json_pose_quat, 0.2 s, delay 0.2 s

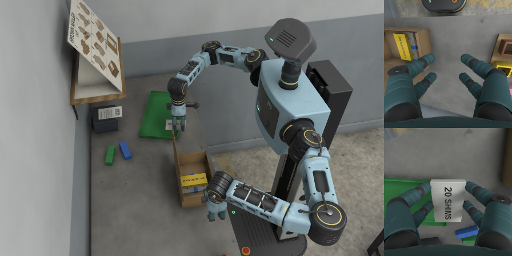R 416 -238 112, 0 -1 -100, 22 97 -1, 50, tips 19 -32 131, 19 33 131, -19 33 131, -19 -33 131. L 381 259 172, 0 -26 -97, 2 97 -26, 40, tips 19 27 131, 19 -28 131, -19 -28 131, -19 28 131. Base. Camera 575 890 1249, -13 -69 -72, -98 20 -1
{"right": {"position": [0.416, -0.238, 0.112], "rotation": [0.001, 0.112, 0.994, -0.004], "gripper": 0.050, "thumb": [0.019, -0.032, 0.131], "index": [0.019, 0.033, 0.131], "middle": [-0.019, 0.033, 0.131], "ring": [-0.019, -0.033, 0.131]}, "left": {"position": [0.381, 0.259, 0.172], "rotation": [0.001, 0.010, 0.991, -0.132], "gripper": 0.040, "thumb": [0.019, 0.027, 0.131], "index": [0.019, -0.028, 0.131], "middle": [-0.019, -0.028, 0.131], "ring": [-0.019, 0.028, 0.131]}, "base": [0.000, 0.000, 0.000]}

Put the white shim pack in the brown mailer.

{"right": {"position": [0.384, -0.125, 0.115], "rotation": [0.002, 0.017, 1.000, 0.000], "gripper": 0.035, "thumb": [0.019, -0.024, 0.129], "index": [0.019, 0.020, 0.128], "middle": [-0.019, 0.019, 0.128], "ring": [-0.019, -0.020, 0.129]}, "left": {"rotation": [0.000, 0.010, 0.991, -0.132], "thumb": [0.019, 0.027, 0.130], "ring": [-0.019, 0.027, 0.131]}}
